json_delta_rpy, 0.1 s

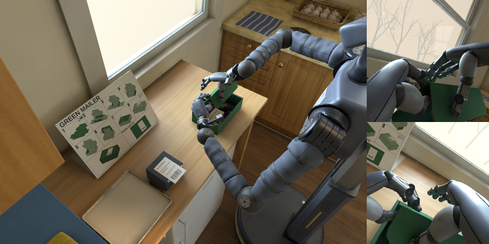R 553 42 1072, 11 14 -98, 99 -4 11, 96, tips 16 -8 124, 21 103 125, 4 102 126, -13 103 122, -27 101 104. L 552 69 1065, 12 -96 -27, -87 3 -49, 1, tips 14 -36 123, 21 -52 124, 8 -53 124, -12 -54 120, -27 -59 108. Base. Camera 114 882 1957, 38 -53 -76, -81 -58 0

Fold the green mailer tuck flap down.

{"right": {"grip": 0.83}, "left": {"grip": 0.00}}
